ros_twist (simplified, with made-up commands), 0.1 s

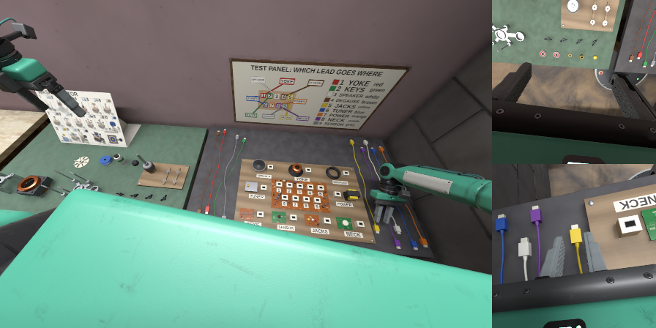R 405 -513 51, -74 -6 -67, -8 100 0, 27. L 378 582 467, 0 0 -100, 0 -100 0, 110. Base. Camera 123 15 763, 52 11 -85, 20 -98 0

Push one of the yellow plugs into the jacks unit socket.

right_twist: {linear: {x: -0.052, y: -0.007, z: -0.075}, angular: {x: 0.00, y: -0.23, z: 0.00}}
right_gripper: {position: 0.027}
left_twist: {linear: {x: 0.000, y: 0.000, z: 0.000}, angular: {x: 0.00, y: 0.00, z: 0.00}}
left_gripper: {position: 0.110}
cmd_vel: {linear: {x: 0.000, y: 0.000}, angular: {z: 0.00}}
